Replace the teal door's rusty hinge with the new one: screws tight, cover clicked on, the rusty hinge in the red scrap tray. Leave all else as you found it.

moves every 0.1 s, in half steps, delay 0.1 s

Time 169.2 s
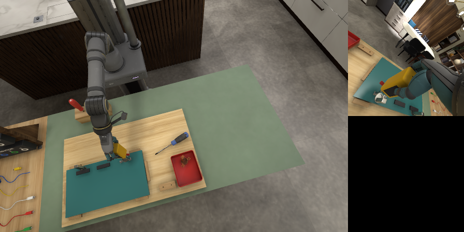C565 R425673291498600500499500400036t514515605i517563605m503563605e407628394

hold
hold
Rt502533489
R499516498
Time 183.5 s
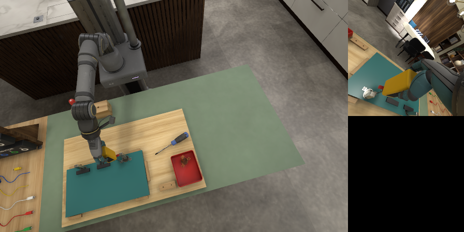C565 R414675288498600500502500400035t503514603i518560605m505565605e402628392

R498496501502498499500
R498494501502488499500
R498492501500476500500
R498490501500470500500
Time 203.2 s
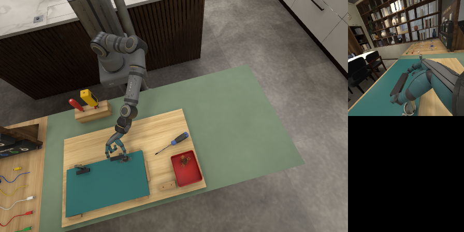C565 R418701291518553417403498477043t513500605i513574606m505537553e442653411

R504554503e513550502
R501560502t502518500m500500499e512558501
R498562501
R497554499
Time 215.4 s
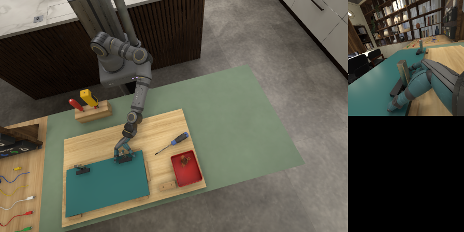C565 R418719291521551417404496473060t513489603i513588604m505536562e444670411

Rm500500501
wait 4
R498496501
R495482512
R492464527
R486438550
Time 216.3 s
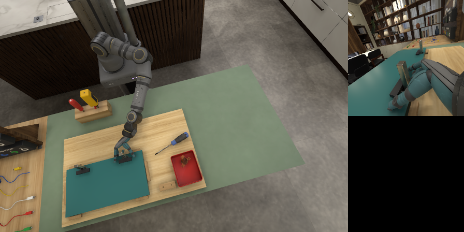C565 R417717293521551417404496473060t513489603i513588604m505536562e445669412

R482420568
R479404576
R479396576
R479396572
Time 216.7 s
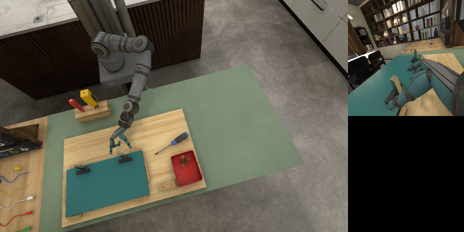C565 R415704303522551417404497473060t513489603i513588604m505536562e447656422

R480402565
R483420554
R486440541
R490464523
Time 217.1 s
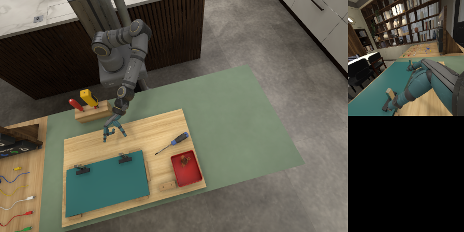C565 R412690313521551417404497473060t513489603i513588604m505536562e445644432

R495480512
R496492502
hold
hold
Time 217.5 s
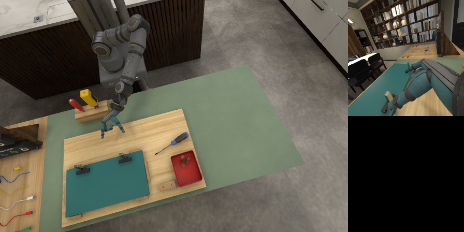C565 R412688314521551417404497473060t513489603i513588604m505536562e444642433

hold
hold
hold
hold
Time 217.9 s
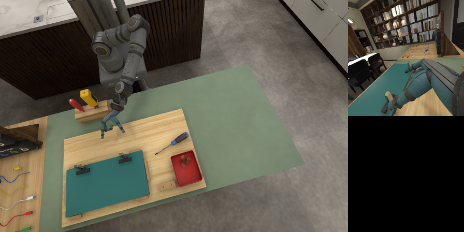C565 R412688314521551417404496473060t513489603i513588604m505536562e445642433

hold
hold
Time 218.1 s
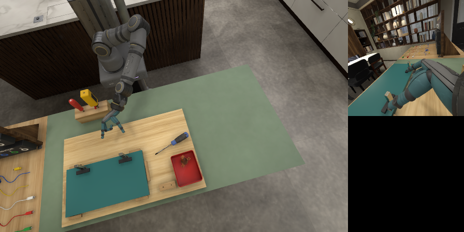C565 R412688314521551417404496473060t513489603i513588604m505536562e445642433

hold
hold
hold
hold
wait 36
done
